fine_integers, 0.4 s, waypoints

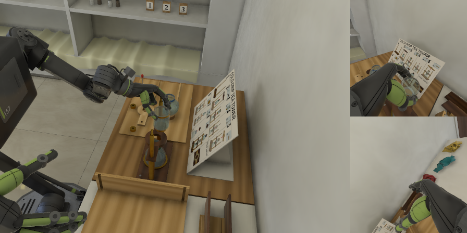R 442 -417 1306, 70 65 -29, 57 -75 -33, 96, tips 15 -12 123, 21 106 124, 4 106 125, -13 107 122, -28 104 102. L 572 49 1067, 58 -40 -71, -56 -83 1, 52, tips 15 -14 124, 24 -80 125, 7 -81 125, -10 -42 56, -22 -42 51. Base. Camera 607 -656 1699, 2 73 -68, 100 4 7
44223,-41705,130626,-20719,-4180,-13416,9600,1494,-1204,12306,2111,10567,12423,395,10635,12532,-1255,10671,12162,-2816,10437,10222,57163,4852,106723,25936,-7825,10702,5172,1512,-1370,12440,2367,-7993,12547,651,-8092,12515,-1034,-4197,5587,-2210,-4231,5090,0,0,0

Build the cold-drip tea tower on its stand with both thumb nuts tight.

44228,-41668,130607,-20733,-4186,-13417,9600,1492,-1200,12307,2112,10562,12425,393,10631,12533,-1256,10666,12164,-2816,10434,10224,55591,4508,104081,25714,-8248,10604,3729,1741,-3169,12195,2284,-7079,12454,647,-7161,12326,-1056,-4215,5577,-2171,-4231,5074,0,26,0
